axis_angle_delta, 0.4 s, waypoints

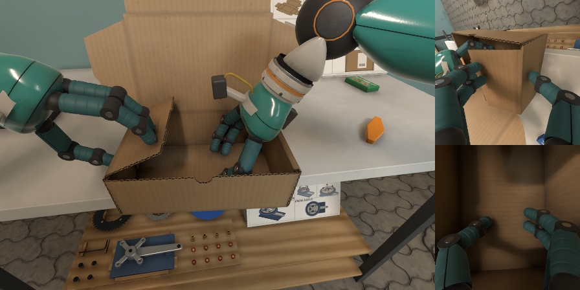R 448 -58 803, 11 46 -88, 99 -7 9, 49, tips 0 -34 145, 12 33 147, -12 33 147. L 423 80 870, 9 -68 -73, 19 73 -65, 70, tips 0 42 145, 12 -48 146, -12 -41 146. Base. Head -8 39. Camera 192 -12 1046, 77 -11 -63, -14 -99 0

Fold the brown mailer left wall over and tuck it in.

right position: -0.2 0.0 -1.1; rotation: -0.61 -0.78 0.09 0.8; gripper: 5.6; thumb: 0.0 -0.6 0.2; index: 0.0 0.1 0.0; middle: 0.0 0.0 0.0
left position: 0.1 -0.4 -0.3; rotation: 0.96 -0.14 0.26 5.7; gripper: 6.4; thumb: 0.0 -0.5 -0.1; index: 0.0 0.3 0.0; middle: 0.0 0.4 0.0
base: 0.0 0.0 0.0
